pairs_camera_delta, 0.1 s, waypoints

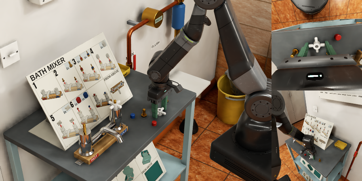R 95 82 1719, 1 83 56, -58 46 -67, 57. Base. Camera 1046, 0 -83 -56

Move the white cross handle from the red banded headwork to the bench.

position x=+0 y=+0 z=+0 rotation rx=-0.2 ry=-0.1 rz=+0.2 grip=+18 | base forward=+0 left=+0 turn_left=+0.0
